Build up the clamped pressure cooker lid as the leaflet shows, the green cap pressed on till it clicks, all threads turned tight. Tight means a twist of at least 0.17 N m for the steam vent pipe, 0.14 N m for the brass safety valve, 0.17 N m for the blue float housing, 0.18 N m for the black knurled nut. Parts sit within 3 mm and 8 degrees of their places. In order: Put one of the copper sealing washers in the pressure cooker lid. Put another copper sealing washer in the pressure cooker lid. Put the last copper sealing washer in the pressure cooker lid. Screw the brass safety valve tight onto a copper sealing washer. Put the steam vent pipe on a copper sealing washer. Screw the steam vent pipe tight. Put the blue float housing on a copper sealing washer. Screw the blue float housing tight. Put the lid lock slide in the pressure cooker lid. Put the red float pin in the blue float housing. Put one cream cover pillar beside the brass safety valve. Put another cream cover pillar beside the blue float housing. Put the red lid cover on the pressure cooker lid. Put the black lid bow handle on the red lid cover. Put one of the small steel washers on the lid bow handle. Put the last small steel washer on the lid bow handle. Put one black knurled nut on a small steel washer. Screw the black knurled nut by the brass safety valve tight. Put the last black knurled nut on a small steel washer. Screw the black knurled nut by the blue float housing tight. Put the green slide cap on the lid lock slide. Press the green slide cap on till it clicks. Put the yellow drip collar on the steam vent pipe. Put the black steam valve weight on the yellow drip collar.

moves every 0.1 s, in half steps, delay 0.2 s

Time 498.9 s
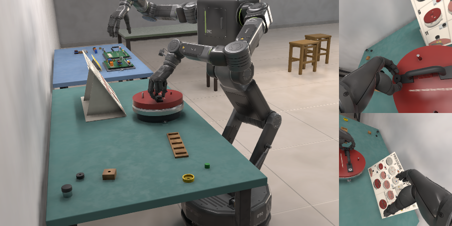C520 R436564730500600500446500416096t515488623i521606624m504606625r487607622l472604602e470547819 L482623645499600500579500562027t515475624i523433625m507432625r490460566l478461559e564576608

Li500504500m500505500
L503498500500512500500i500504500m500505500
L503498500500548500500i500499500m500505500e531478475
L503498500500584500500t501491498i500504498m500503498r500500499
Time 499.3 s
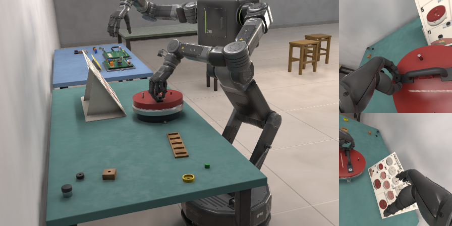C520 R437564730500600500447500415096t515488623i521606624m504606625r487607622l472604602e470547819 L482624644500600500577500563023t515475624i523437625m507437625r490460566l478461560e563576609

L506498501502602499500t502477493i498511496m499509495r500500497l501500498
L504498502503602500500t504467488i497517494m499514493l501500497
L503498503501592502500t502468487i497520493m499514493r500500497e522450477
L503498503501586502500t498469487i497521492r500500497l501500497
